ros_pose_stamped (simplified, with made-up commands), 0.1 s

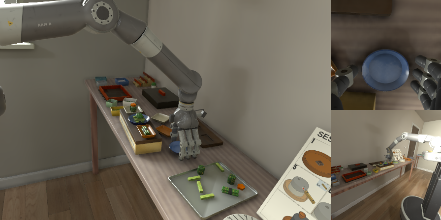R 724 -247 31, 0 0 -100, -39 -92 0, 114, tips 0 -70 176, 30 68 178, 0 68 178, -30 68 178. Base. Camera 9 -779 580, 68 61 -40, 69 -72 9
pose: {position: {x: 0.7240, y: -0.2473, z: 0.0314}, orientation: {x: 0.980, y: -0.201, z: 0.001, w: 0.002}}
gripper: {position: 0.1145}
thumb: {thumb_x: 0.0000, thumb_y: -0.0701, thumb_z: 0.1760}
index: {index_x: 0.0303, index_y: 0.0683, index_z: 0.1780}
middle: {middle_x: 0.0000, middle_y: 0.0677, middle_z: 0.1780}
ring: {ring_x: -0.0303, ring_y: 0.0678, ring_z: 0.1781}
base: {forward: 0.0000, left: 0.0000, turn_left: 0.000}

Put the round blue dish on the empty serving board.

pose: {position: {x: 0.7239, y: -0.2473, z: 0.0315}, orientation: {x: 0.980, y: -0.201, z: 0.001, w: 0.002}}
gripper: {position: 0.1056}
thumb: {thumb_x: 0.0000, thumb_y: -0.0651, thumb_z: 0.1760}
index: {index_x: 0.0303, index_y: 0.0633, index_z: 0.1780}
middle: {middle_x: 0.0000, middle_y: 0.0627, middle_z: 0.1780}
ring: {ring_x: -0.0303, ring_y: 0.0628, ring_z: 0.1781}
